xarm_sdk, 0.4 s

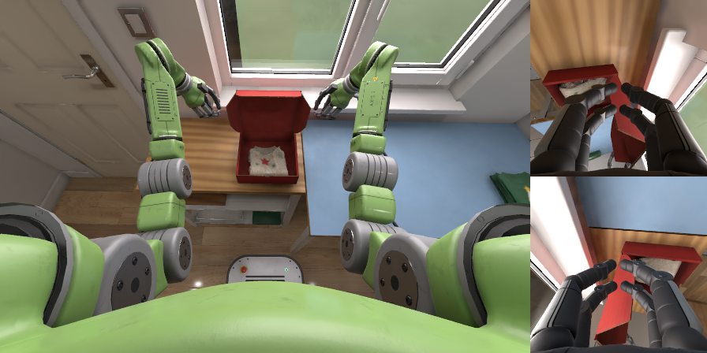R 668 -214 237, 25 34 -91, -97 3 -26, 4, tips 18 -10 147, 18 10 146, -18 10 146, -18 -10 146. L 655 191 255, 27 -33 -90, 96 0 29, 4, tips 19 10 147, 18 -9 147, -18 -10 146, -18 9 147. Base. Head 0 62. Camera 99 0 775, 47 0 -88, 0 -100 0
right.set_servo_cartesian([668.2, -213.5, 236.9, -164.3, 19.6, -86.2])
right.set_gripper_position(24)
right.move_thumb(18.4, -10.0, 146.5)
right.move_index(18.4, 9.5, 146.4)
right.move_middle(-18.4, 10.0, 146.4)
right.move_ring(-18.4, -10.0, 146.5)
left.set_servo_cartesian([655.2, 191.4, 254.8, 162.1, 18.3, 83.9])
left.set_gripper_position(26)
left.move_thumb(18.7, 10.4, 147.0)
left.move_index(18.4, -9.4, 146.8)
left.move_middle(-18.4, -9.6, 146.5)
left.move_ring(-18.4, 9.0, 146.5)
base.move(0.0, 0.0, 0.0)
head.move(0.0, 62.0)

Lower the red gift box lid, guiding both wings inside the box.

right.set_servo_cartesian([668.1, -213.4, 236.9, -164.3, 19.6, -86.2])
right.set_gripper_position(26)
right.move_index(18.4, 9.9, 146.5)
right.move_middle(-18.4, 9.4, 146.9)
right.move_ring(-18.4, -9.4, 146.8)
left.set_servo_cartesian([676.5, 191.8, 239.1, 164.3, 19.5, 83.0])
left.set_gripper_position(30)
left.move_thumb(18.7, 10.4, 147.1)
left.move_index(18.4, -10.1, 147.0)
left.move_middle(-18.4, -10.2, 146.7)
left.move_ring(-18.4, 9.5, 146.8)
base.move(-0.1, -0.2, 0.0)
